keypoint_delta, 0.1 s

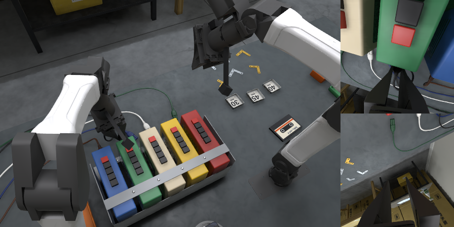R 111 553 523, -42 81 41, -89 -27 -36, 36. L -114 688 367, 15 98 12, -87 19 -46, 17. Camera 767, 4 84 55, 100 -5 0

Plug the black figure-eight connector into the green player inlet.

L502498496509498506492501497
